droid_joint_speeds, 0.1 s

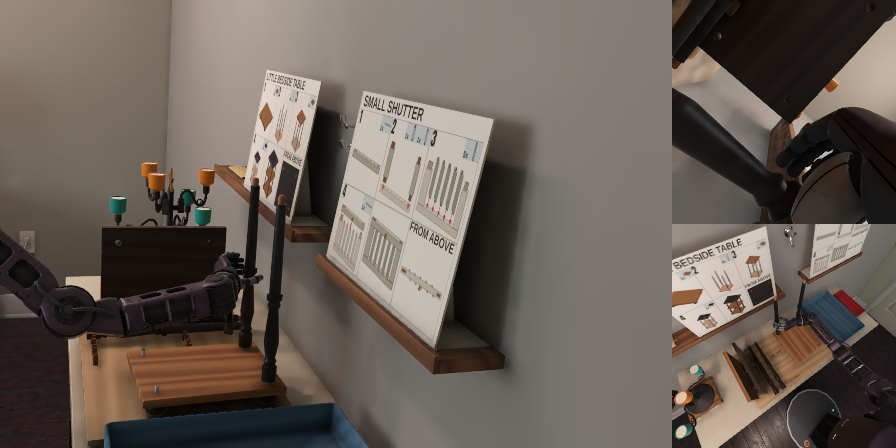R joints 41 25 -10 61 111 -63 -167, 663 -165 223, 93 37 -2, -37 93 2, 45, tips 13 11 104, 17 68 105, 4 68 105, -11 68 102, -23 70 92. Torso joints 685. Base. Camera 66 -1574 707, 48 85 -23, 88 -47 9

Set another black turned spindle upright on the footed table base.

[-0.50, 0.25, 0.10, 0.81, -0.03, 0.15, 0.52, 0.45, 0.000, 0.000, 0.000, 0.000, 0.000, 0.000, 0.000, 0.000, 0.000, 0.000, 0.000, 0.000, 0.000, 0.000, 0.000, 0.000, 0.000, 0.000, 0.00]
